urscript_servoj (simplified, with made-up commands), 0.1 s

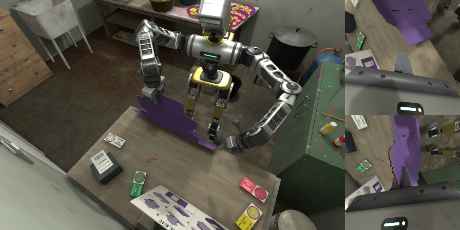R joints 130 17 -127 63 -45 92 132, 518 -143 331, -4 0 -100, -99 14 4, 2. L joints 93 43 -95 65 -55 74 -131, 562 201 177, 3 -57 -82, -52 70 -50, 0. Torso joints 435. Base. Camera 994 172 969, -54 -27 -80, -39 92 -5
right: servoj([2.2724, 0.2889, -2.2158, 1.1073, -0.7802, 1.6011, 2.3058])
right: rq_move(249)
left: servoj([1.6180, 0.7479, -1.6588, 1.1409, -0.9541, 1.2941, -2.2895])
left: rq_move(255)
set_torso([0.435])
set_base([0.000, 0.000, 0.0000])

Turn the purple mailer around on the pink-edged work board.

right: servoj([2.1709, 0.2917, -2.1744, 1.0661, -0.8587, 1.5704, 2.2981])
right: rq_move(255)
left: servoj([1.6210, 0.7481, -1.6583, 1.1412, -0.9535, 1.2972, -2.2876])
left: rq_move(254)
set_torso([0.433])
set_base([0.000, 0.000, -0.0003])
